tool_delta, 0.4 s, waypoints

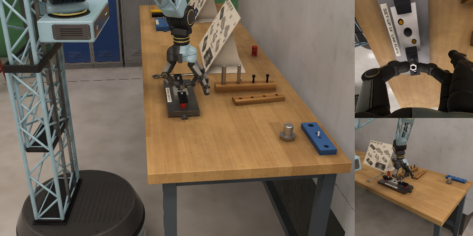R 16 684 1564, 2 100 0, 99 -2 -12, 13, tips 0 -21 158, 30 94 176, 0 15 159, -30 95 177. Base. Camera 775, 0 47 89, 100 1 0

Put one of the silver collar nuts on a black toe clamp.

R499498512506500500487t500506497i500500500m500493497r500500500
